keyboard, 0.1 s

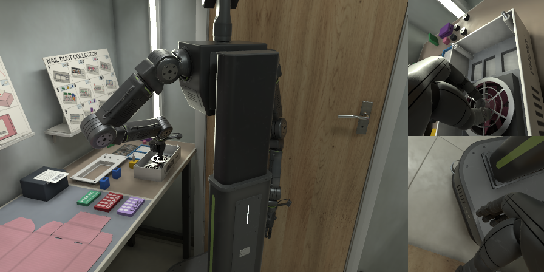R 344 926 1196, 29 82 49, -43 57 -70, 81, tips 13 -10 103, 18 89 104, 3 90 105, -11 90 102, -24 88 86. L -192 596 1263, -6 100 -5, 30 -3 -95, 4, tips 14 -27 105, 13 -51 105, 6 -37 53, -9 -36 47, -18 -35 43. Base. Camera 1400, 1 36 93, 100 -2 0

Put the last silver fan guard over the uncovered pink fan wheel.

L> a1 f1 i1 l1 x4
